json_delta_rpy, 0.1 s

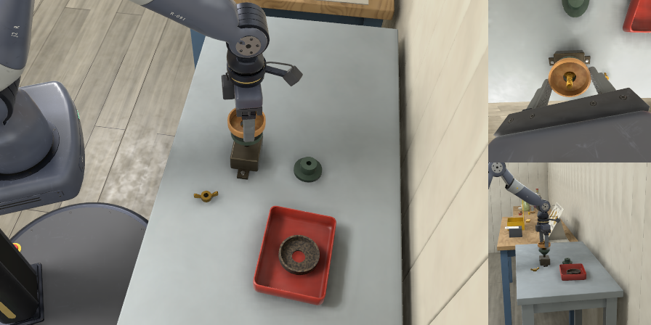R 513 -82 123, 0 0 -100, -18 -98 0, 74. Camera 339 -721 904, 15 56 -81, 96 -26 -1

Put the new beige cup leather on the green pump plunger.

{"arm": {"position": {"x": 0.3, "y": -0.2, "z": -4.3}, "grip": 0.59}}
